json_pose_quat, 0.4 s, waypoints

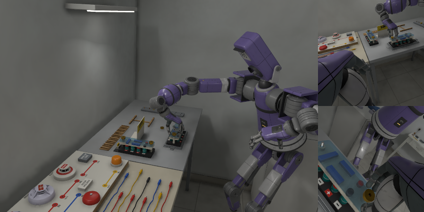R 520 -208 910, -3 1 -100, -93 36 3, 33, tips 15 23 124, 23 71 126, 6 71 125, -10 40 66. L 361 297 1062, -27 -32 -91, -76 65 0, 96, tips 15 12 123, 21 -106 124, 4 -106 125, -13 -107 122. Base. Camera 1233 985 1582, -42 -84 -35, -90 43 5
{"right": {"position": [0.520, -0.208, 0.910], "rotation": [0.009, 0.567, -0.823, -0.010], "gripper": 0.033, "thumb": [0.015, 0.023, 0.124], "index": [0.023, 0.071, 0.126], "middle": [0.006, 0.071, 0.125], "ring": [-0.010, 0.040, 0.066]}, "left": {"position": [0.361, 0.297, 1.062], "rotation": [0.196, 0.411, -0.886, 0.092], "gripper": 0.096, "thumb": [0.015, 0.012, 0.123], "index": [0.021, -0.106, 0.124], "middle": [0.004, -0.106, 0.125], "ring": [-0.013, -0.107, 0.122]}, "base": [0.000, 0.000, 0.000]}

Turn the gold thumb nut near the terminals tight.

{"right": {"position": [0.519, -0.208, 0.909], "rotation": [0.010, 0.563, -0.826, -0.009], "gripper": 0.022, "thumb": [0.015, 0.028, 0.124], "index": [0.023, 0.065, 0.126], "middle": [0.006, 0.066, 0.125]}}
